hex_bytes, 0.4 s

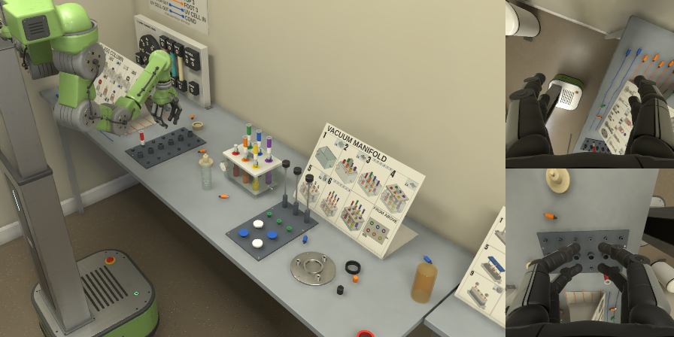R -335 1035 1793, 1 100 0, -76 0 -65, 25, tips 19 -21 147, 18 20 147, -18 20 146, -18 -20 146. L -1028 919 2169, 0 100 -1, 54 0 84, 126, tips 18 74 147, 18 -74 147, -18 -74 147, -18 74 147. Base. Camera 1204, 0 58 82, 100 0 0

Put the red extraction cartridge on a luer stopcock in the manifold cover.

3A097E963800800800CAF800800800800800800800800800800800800800800800800800800000800800800800800800800800800800800800800800800
